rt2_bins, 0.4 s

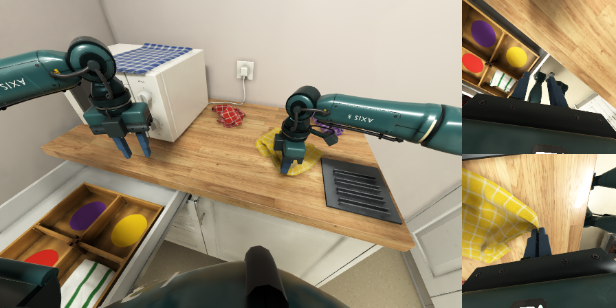R 487 -98 204, -1 -1 -100, -100 1 1, 3. L 398 291 299, 0 1 -100, 27 -96 -1, 36. Base. Head 8 42. Camera 112 13 583, 73 10 -67, 14 -99 0

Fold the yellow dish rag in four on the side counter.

0 117 106 133 130 128 172 242 149 85 123 128 128 128 170 128 128 128 128 128
